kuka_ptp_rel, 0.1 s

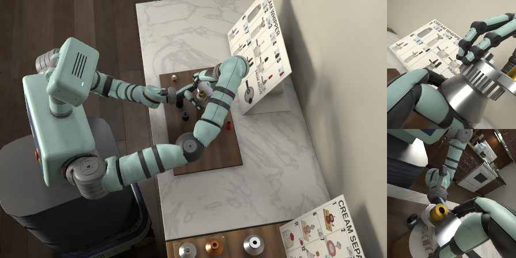R joints 103 32 -53 54 160 -125 -31, 573 -26 204, 0 1 -100, -59 81 1, 78, tips 13 -6 105, 18 84 105, 4 85 105. L joints 40 15 -36 116 -7 -64 149, 575 -23 133, 58 -81 -9, -81 -58 1, 77, tips 12 7 104, 18 -84 106, 3 -81 106. Torso joints 143. Base. Camera 235 -810 1469, 16 45 -88, 92 -38 -3

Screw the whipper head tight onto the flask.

R: PTP_REL {A1 0.05, A2 -0.12, A3 0.00, A4 -0.24, A5 -0.01, A6 -0.05, A7 -0.07}
R: GRIP(77.8)
L: GRIP(62.5)
